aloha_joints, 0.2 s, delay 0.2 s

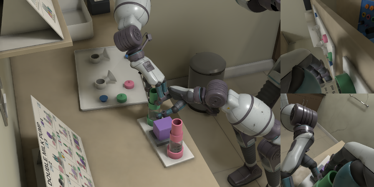R joints 129 37 -110 94 132 -53 -58, 698 -28 147, -4 1 -100, -16 99 1, 29, tips 22 33 153, 33 82 154, 8 83 154. L joints 39 17 -27 124 31 -51 -81, 689 -28 73, 92 -9 -37, 9 100 -1, 41, tips 21 -26 153, 34 -88 155, 9 -88 154. Torso joints 438. Base. Camera 1371 1058 1213, -38 -67 -64, -87 50 -1
[0.679, 0.303, -0.473, 2.162, 0.542, -0.892, -1.411, 0.35, 0.021, -0.026, 0.153, 0.034, -0.088, 0.155, 0.009, -0.088, 0.154, 2.248, 0.643, -1.927, 1.648, 2.309, -0.932, -1.020, 0.25, 0.022, 0.033, 0.153, 0.033, 0.082, 0.154, 0.008, 0.083, 0.154, 0.438, 0.000, 0.000, 0.000]

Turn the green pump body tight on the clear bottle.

[0.686, 0.300, -0.472, 2.167, 0.535, -0.900, -1.408, 0.22, 0.025, -0.062, 0.142, 0.032, -0.069, 0.150, 0.008, -0.072, 0.149, 2.499, 0.646, -2.239, 1.862, 2.072, -0.466, -0.307, 0.12, 0.022, 0.044, 0.150, 0.033, 0.078, 0.153, 0.008, 0.077, 0.152, 0.435, 0.000, 0.000, 0.000]
